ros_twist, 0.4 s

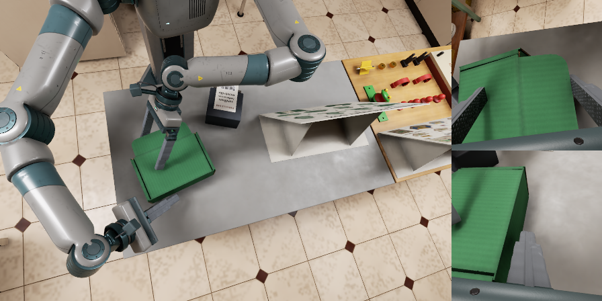R 679 -275 55, -20 75 -62, 97 7 -23, 0. L 514 -278 75, 36 -51 -78, -92 -7 -38, 127. Base. Camera 757 -247 769, -20 25 -95, 43 89 14

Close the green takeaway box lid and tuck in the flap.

right_twist: {linear: {x: 0.000, y: 0.000, z: 0.000}, angular: {x: 0.00, y: 0.00, z: 0.00}}
right_gripper: {position: 0.000}
left_twist: {linear: {x: -0.001, y: 0.000, z: -0.001}, angular: {x: 0.00, y: 0.00, z: 0.00}}
left_gripper: {position: 0.127}
cmd_vel: {linear: {x: 0.000, y: 0.000}, angular: {z: 0.000}}
